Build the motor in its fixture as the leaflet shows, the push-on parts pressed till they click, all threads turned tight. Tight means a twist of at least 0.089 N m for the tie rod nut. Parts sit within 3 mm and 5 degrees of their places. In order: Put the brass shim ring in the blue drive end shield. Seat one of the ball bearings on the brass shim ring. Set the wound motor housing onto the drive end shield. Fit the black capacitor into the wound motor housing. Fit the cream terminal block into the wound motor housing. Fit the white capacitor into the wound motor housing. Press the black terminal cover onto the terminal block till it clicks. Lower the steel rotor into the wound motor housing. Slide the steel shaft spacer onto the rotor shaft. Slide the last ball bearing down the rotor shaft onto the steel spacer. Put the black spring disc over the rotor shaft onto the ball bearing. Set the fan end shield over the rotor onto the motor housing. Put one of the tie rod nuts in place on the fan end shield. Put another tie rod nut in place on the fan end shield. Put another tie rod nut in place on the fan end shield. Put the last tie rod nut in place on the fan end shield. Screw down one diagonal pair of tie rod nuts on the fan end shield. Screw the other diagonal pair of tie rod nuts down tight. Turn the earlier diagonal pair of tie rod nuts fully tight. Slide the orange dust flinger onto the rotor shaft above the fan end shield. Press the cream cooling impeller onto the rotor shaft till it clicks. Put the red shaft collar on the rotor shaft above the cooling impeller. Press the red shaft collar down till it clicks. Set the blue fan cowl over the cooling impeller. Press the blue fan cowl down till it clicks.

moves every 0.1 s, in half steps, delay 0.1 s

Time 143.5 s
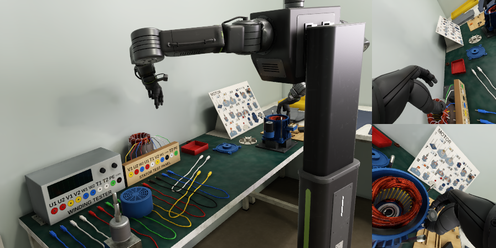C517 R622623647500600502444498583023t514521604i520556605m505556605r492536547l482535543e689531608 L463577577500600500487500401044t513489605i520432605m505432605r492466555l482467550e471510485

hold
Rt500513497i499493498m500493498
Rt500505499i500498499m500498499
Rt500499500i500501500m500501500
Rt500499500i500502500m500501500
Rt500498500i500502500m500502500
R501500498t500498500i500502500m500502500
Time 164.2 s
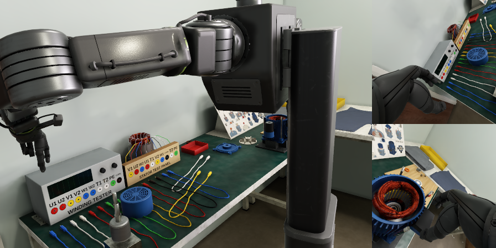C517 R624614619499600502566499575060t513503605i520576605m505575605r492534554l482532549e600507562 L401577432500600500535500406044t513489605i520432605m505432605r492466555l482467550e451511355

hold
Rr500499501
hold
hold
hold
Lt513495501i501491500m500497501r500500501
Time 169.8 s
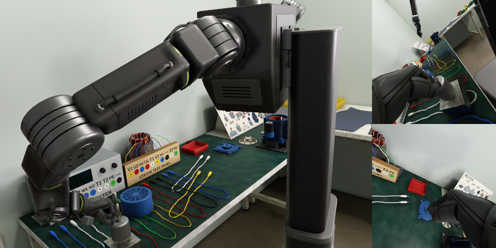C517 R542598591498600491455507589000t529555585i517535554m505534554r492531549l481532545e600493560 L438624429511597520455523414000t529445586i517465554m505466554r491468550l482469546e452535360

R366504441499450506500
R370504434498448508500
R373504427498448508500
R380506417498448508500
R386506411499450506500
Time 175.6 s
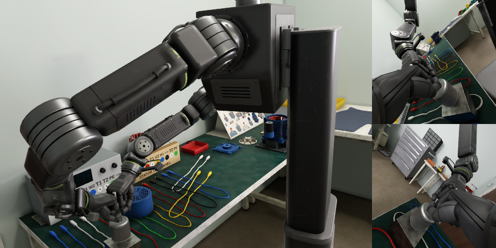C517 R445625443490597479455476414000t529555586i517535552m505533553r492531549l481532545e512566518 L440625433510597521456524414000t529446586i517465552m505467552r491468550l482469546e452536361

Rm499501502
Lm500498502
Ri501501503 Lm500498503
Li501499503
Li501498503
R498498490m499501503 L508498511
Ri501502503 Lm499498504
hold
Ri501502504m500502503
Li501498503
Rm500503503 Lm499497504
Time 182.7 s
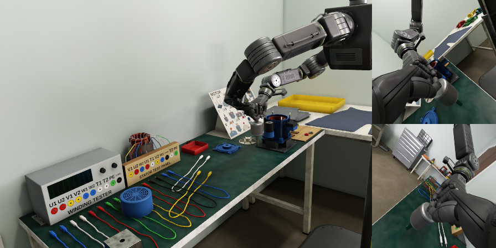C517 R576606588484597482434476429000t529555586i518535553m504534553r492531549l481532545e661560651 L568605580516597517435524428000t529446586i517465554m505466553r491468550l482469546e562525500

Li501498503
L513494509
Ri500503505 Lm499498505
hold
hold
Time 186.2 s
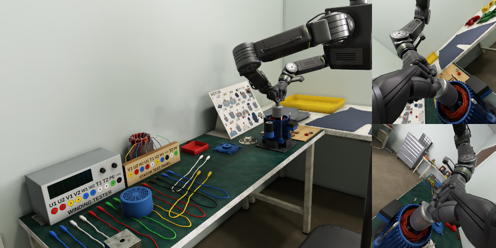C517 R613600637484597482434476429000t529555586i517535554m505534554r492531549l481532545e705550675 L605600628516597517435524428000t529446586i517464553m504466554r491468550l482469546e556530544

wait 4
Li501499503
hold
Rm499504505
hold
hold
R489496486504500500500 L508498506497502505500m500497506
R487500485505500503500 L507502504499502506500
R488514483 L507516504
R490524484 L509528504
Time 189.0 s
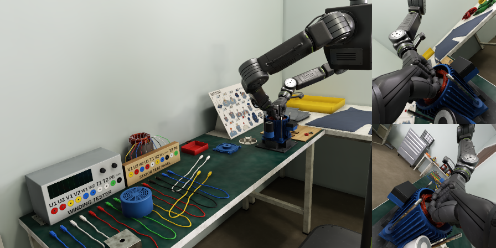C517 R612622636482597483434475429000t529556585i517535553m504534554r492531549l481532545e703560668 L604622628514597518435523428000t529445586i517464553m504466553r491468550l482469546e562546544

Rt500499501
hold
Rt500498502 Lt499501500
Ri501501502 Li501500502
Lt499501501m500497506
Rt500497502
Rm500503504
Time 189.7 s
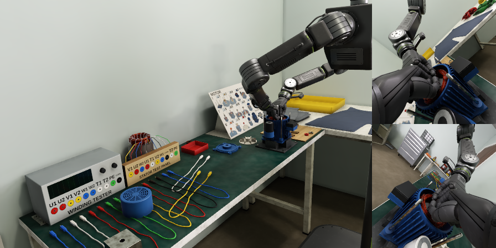C517 R612622636482597483434476429000t529556584i517535553m505534554r492531549l481532545e703560668 L604622628514597518435523428000t529445584i517465554m504466554r491468550l482469546e562546544

R497498492t500497503 Li501499502
R505494503 Lt499501502m499497505
R514480511
R522456519t500497503
R522430519t499500500m500503503e521458530 Lt498502502m500497503
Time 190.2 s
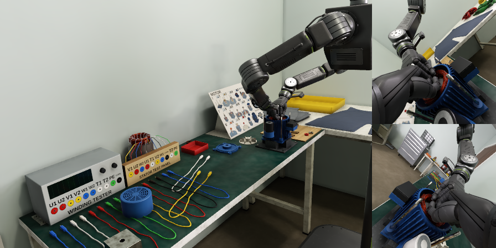C517 R613621637482597483434476429000t529554586i518536554m505535555r492531549l481532545e704559668 L605622628514597518435523428000t529445585i518465554m504466556r491468550l482469546e562546545

R517408515t500501499i500500499m500501500 Li500499501m500497503
R512404508t500502498i499499498m500498497
R507412504i499499499m500497496
R505434503t500501499 Li500500501m500499502
Ri500500499 Li500501500m501499501
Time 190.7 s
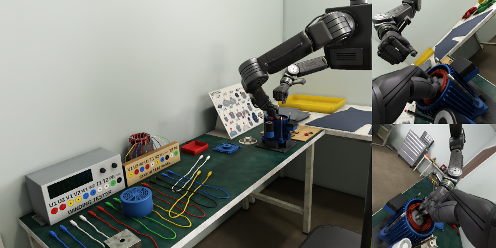C517 R615603640483597484434477428000t529554586i517536554m505535555r492531549l481532545e708551674 L605622628514597518434523428000t529445585i518464554m504465556r491468550l482469546e562546546

R504484502i500500499m500499499
hold
hold
Lt499501501i500499500
hold
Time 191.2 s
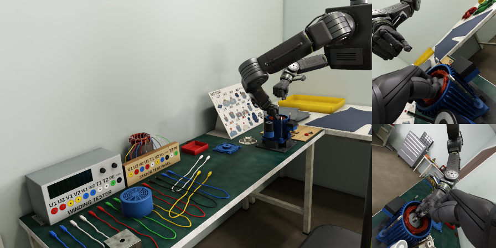C517 R616600640483597484434477428000t529554586i517536553m505534553r492531549l481532545e709549675 L605622629514597518434522428000t528446586i518465554m505465555r491468550l482469546e562546546

Rt500498502i500497505m500500501 Lm499500501
R504498500t499485513i500495526m500499515
Rt492461520i501516547m500513539r500501502l501500501 Lt499501500
Rt487446516i503544547m500537548r500501503l501501503 Li500500501
Rt486451505i503554528m501554536r500502505l501500502 Lt500501500m499500500
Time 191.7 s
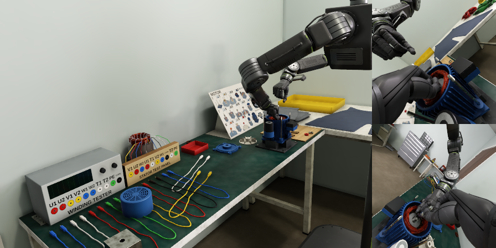C517 R616599640483597484434477428000t527531603i517536590m504536580r492532550l482532546e709549675 L605622629514597518434522428000t528446586i517465553m505466555r491468550l482469546e562546546

Rt489468497i502540505m501542514l500501503
Ri500520497m500526502 Lm500500499
Rt497494498i500509498l500501502 Lt500500501i500499501
Rm500505500r500500501
hold
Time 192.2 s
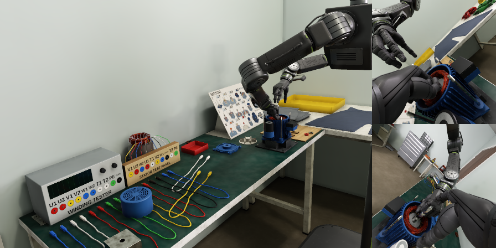C517 R616599640483597484434477428081t513490603i520589604m505589606r492534555l482533549e709549676 L605622629514597518434522428000t528446586i517465553m504466554r491468550l482469546e562546546

hold
hold
hold
Lt501500500m500501499
hold
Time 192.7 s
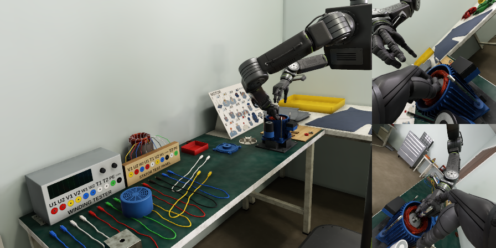C517 R616599640483597484434477428081t513489603i520589604m505589605r492533555l482533550e709549676 L605622629514597518434522428000t528445586i517465553m505466554r491468550l482469546e562546546

hold
Li500499502
hold
Lm500499501
Li501499501
hold
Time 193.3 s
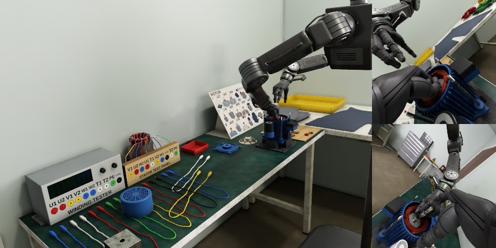C517 R616599640483597484434477428081t513489603i520589604m505589605r492533555l482533550e709549675 L605622629514597518434522428000t529445585i517464554m505467553r491468550l482469546e562546546

R514500507503494499500t500511502i500495501m500495500 L499498493
R539500521507484499500t500517502i500489501m500489500 L488492483
R567510535510474498500t500516501i500488501m500488500 L479474474t500501501i500500501
R593526543513468495500t500512500i500488500m500488500 L476448472m500500501
R603546544514464494500t500511500i500489500m500488500 L470428470497494501500t499500500i500501500
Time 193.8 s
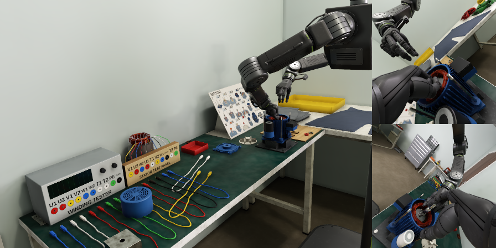C517 R623600644485598486441480421060t513505605i520578606m505578605r492533555l482533550e712547676 L603619626513598517434522428000t529445586i518464554m505466554r491468550l482469546e561544544

R606562543513464491500i500489500m500488500 L459420471496486500500i500501499m500501500e468428465
R602574541512464493500t500509500i500499500m500499500 L440422464492478498500m500500499e469422454
R601582540511464492500t501520496i500494499m500494498r500501498l501500499 L416430457489470499500e475424441
R597588538511464492500t500500499i500496500m500497500r500501500l501500500 L401438447488464501500
R594590535511462492500t501511497i500490499m500490498r500500499l501500499 L392442443488462501500
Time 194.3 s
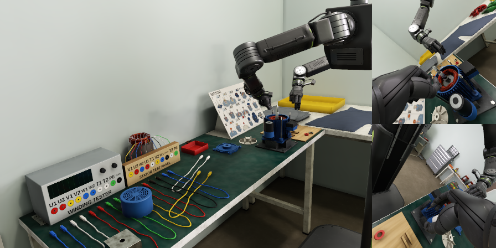C517 R644615654492599492463490408031t513523603i520567605m505567605r492534554l482533549e721545675 L591604619511598515445518419000t529446586i518465554m505466553r491468550l482469546e555530534

R591594533512462493500t499490501i500499500m500499501r500500501l500500501 L389444439488460501500
R586596533512462493500e490518493 L389446439488462501500
R575594528511464492500r500500501 L389446439489462504500
R556586523508470493500t500496501 L387448440489462504500
R536566513504480495500 L387448440489462504500e514462435
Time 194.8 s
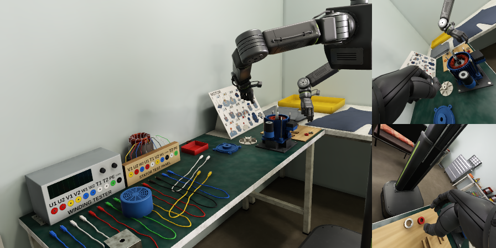C517 R662635662499600498489498401036t512515604i520564605m505564605r492534555l482533550e722548673 L567592606506599509470511405000t529446586i518465554m505466553r491468550l482469546e555519516

R517538506 L387450440489462504500
R506514501503496499500 L386450442488464505500
L386450442488464505500
L395452446490466506500
L409460453493468505500
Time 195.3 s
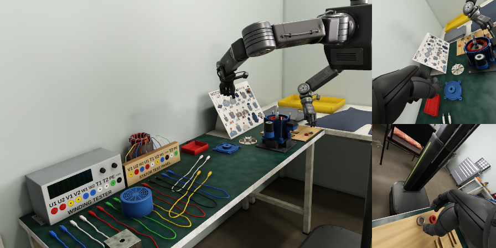C517 R665642663500600500496500400037t512515605i520564605m505564605r492534555l482533550e719552672 L542582594502600503496503400000t529446586i518465554m505466553r491468550l482469546e558513504

L434470468496476505500
L462484482496486503500
L486492493
hold
hold
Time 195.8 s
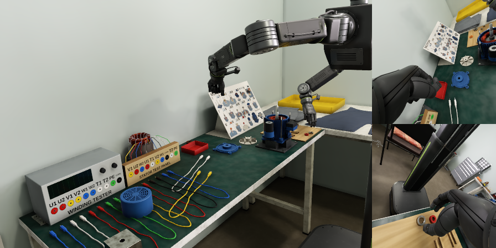C517 R665642663500600500496500400037t512515605i520564605m505564605r492534555l482533550e719552672 L531577588500600500509500400000t529446586i518465554m505466553r491468550l482469546e560511500

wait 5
R500500500
hold
hold
R501500498
hold
hold
R501518498
R501538498
R501548498
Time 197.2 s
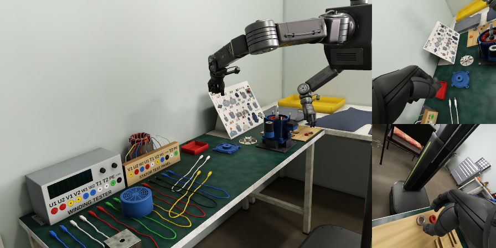C517 R665642663500600500496500400037t512515605i520564605m505564605r492534555l482533550e718552672 L531577588500600500509500400000t529446586i518465554m505466553r491468550l482469546e560511500

R501546498
R503540499
R503532499
R503520499
R503510499
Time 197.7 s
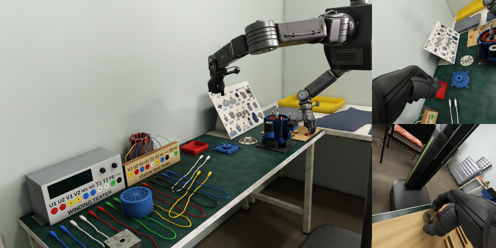C517 R665652663500600500496500400037t512515605i520564605m505564605r492534555l482533550e714558669 L531577588500600500509500400000t529446586i518465554m505466553r491468550l482469546e560511500

hold
hold
hold
Rt500506500i500496500m500495500
L503498499
Ri500496500
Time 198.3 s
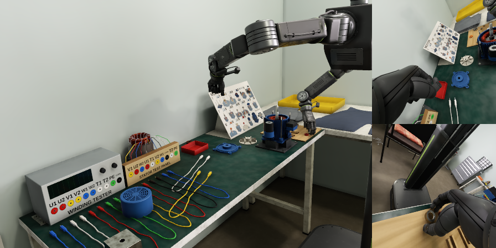C517 R665653663500600500496500400035t512515605i520562605m505562605r492534555l482533550e714559668 L531577588500600500509500400000t529446586i518465554m505466553r491468550l482469546e560511500

Rt500506500i500496500m500495500
Rt500506499i500496500m500495500
Ri500496500m500495500
Rt500506499i500496500m500495500
Ri500496500m500495500
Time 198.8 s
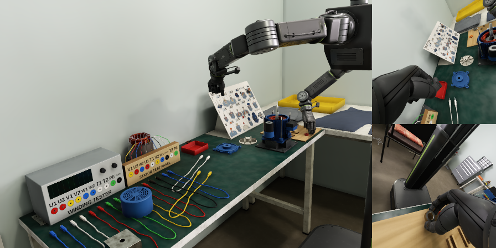C517 R665653663500600500496500400023t512521604i520556605m505555605r492534555l482533550e714559668 L531577588500600500509500400000t529446586i518465554m505466553r491468550l482469546e560511500

Rt500499500i500496500m501500500
Rt500503499i500499499m500498499
Rt501510498i499497499m500496498r500500498l500500498
Rt502516496i499495498m499494497
R503490499r500500497l501500498
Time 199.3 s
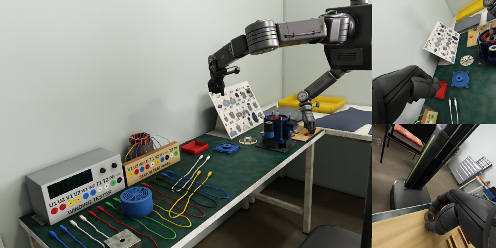C517 R665653663500600500496500400020t512521604i520554605m505553605r492534555l482533549e713559668 L531577588500600500509500400000t529446586i518465554m505466553r491468550l482469546e560511500

R501472498t502515496i499494498m500493498l501500498
R497450496t501514496i499493498r500500498
R491428496500502500500r500500498l500500498
R475414488r500500498l500500498e517458524
R453404477500504500500e506460525
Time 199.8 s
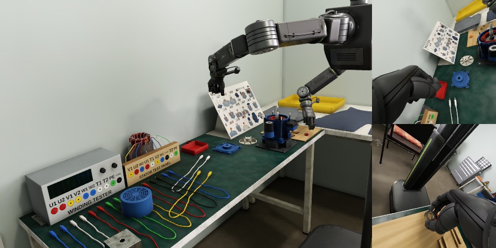C517 R664644662500600500495500400019t513523604i520555605m505553605r492534551l482533546e717555670 L531577588500600500509500400000t529446586i518465554m505466553r491468550l482469546e560511500

R434402466r500500498l500501498e489468522
R424402459497504501500e480478519
R419404452497506501500
R418406449499506502500r500501498l500501498
R417408446499506502500
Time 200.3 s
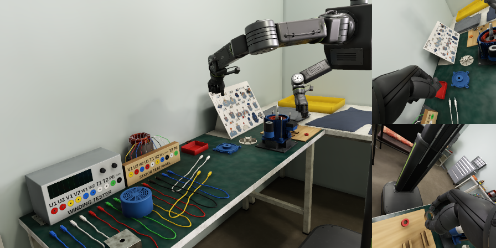C517 R649624655500600500492500400019t513523604i520555605m505553605r492534549l482534544e715548675 L531577588500600500509500400000t529446586i518465554m505466553r491468550l482469546e560511500

R417408446501506503500
R415412445499508502500
R414414443500508500500r499501499e428484511
R410420443498508499500e416476512
R406424443498508499500e407478508
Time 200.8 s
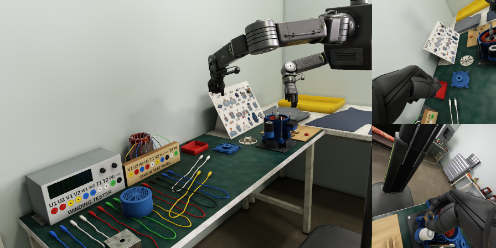C517 R631605643500600501487501401019t513523604i520555605m505553605r492535547l482535543e705547677 L531577588500600500509500400000t529446586i518465554m505466553r491468550l482469546e560511500

R403436448498508499500e403488497
R405450453500508500500e406496487
R420476463499506502500e419502483
R443506475499506502500
R467520486
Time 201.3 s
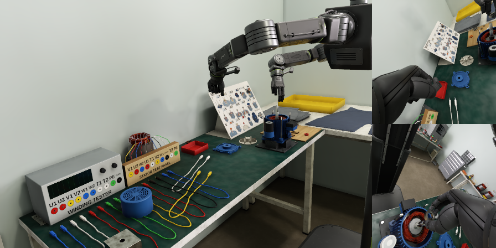C517 R612595633501600500482500402019t513523604i520555605m505553605r491535547l482535543e685544676 L531577588500600500509500400000t529446586i518465554m505466553r491468550l482469546e560511500

hold
R498508499
R502502501
hold
hold
hold
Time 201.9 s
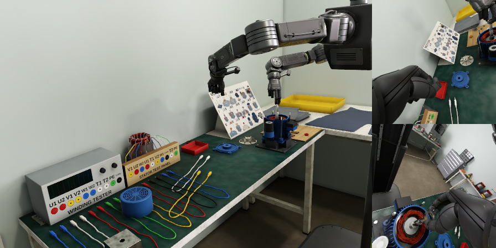C517 R608598632500600500480500402019t513523604i520555605m505553605r491535547l482535543e681545674 L531577588500600500509500400000t529446586i518465554m505466553r491468550l482469546e560511500

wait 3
R504498500
hold
hold
R505504504
R505508507499500502500
R504516506
R503522504
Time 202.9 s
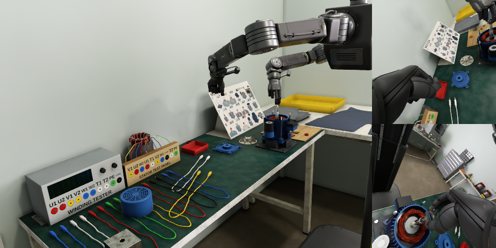C517 R609598633500600500480500402019t513523604i520555605m505553605r491535547l482535543e682546674 L531577588500600500509500400000t529446586i518465554m505466553r491468550l482469546e560511500

R504538502t500514496r500501500
R504548500
R503548499
R503540499
R502542501
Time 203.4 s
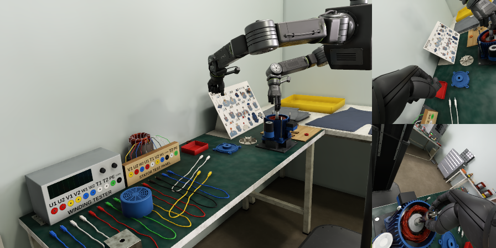C517 R609607633500600499481499402019t512523604i520555605m505553605r491536547l482535543e682549672 L531577588500600500509500400000t529446586i518465554m505466553r491468550l482469546e560511500

R504548502
R504550500500500500500
R504540500m499492496
R503524499
R504512502
